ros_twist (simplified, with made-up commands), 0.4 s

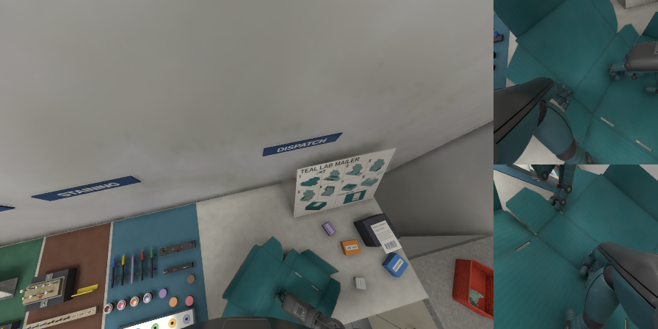R -13 -164 4, -1 0 -100, 48 88 0, 37, tips 14 11 111, 15 82 112, 6 44 74, -10 40 66. L -112 -31 71, -25 -45 -86, -87 -29 40, 96, tips 15 8 124, 19 -112 119, 5 -100 125, -10 -40 66. Base. Head 0 66. Camera 219 1 860, 41 0 -91, 0 -100 0

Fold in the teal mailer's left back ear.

right_twist: {linear: {x: 0.000, y: 0.000, z: 0.000}, angular: {x: 0.00, y: 0.00, z: 0.00}}
right_gripper: {position: 0.037}
right_thumb: {thumb_x: 0.002, thumb_y: 0.004, thumb_z: -0.002}
right_index: {index_x: 0.000, index_y: 0.003, index_z: 0.001}
right_middle: {middle_x: 0.000, middle_y: 0.000, middle_z: 0.000}
right_ring: {ring_x: 0.000, ring_y: 0.000, ring_z: 0.000}
left_twist: {linear: {x: -0.059, y: 0.061, z: 0.007}, angular: {x: -0.03, y: 0.08, z: -0.01}}
left_gripper: {position: 0.094}
left_thumb: {thumb_x: 0.000, thumb_y: 0.000, thumb_z: 0.000}
left_index: {index_x: 0.004, index_y: 0.015, index_z: 0.007}
left_middle: {middle_x: 0.001, middle_y: -0.003, middle_z: 0.001}
left_ring: {ring_x: 0.000, ring_y: 0.000, ring_z: 0.000}
cmd_vel: {linear: {x: 0.000, y: 0.000}, angular: {z: 0.000}}
head: {pan: 0.00, tilt: 0.00}
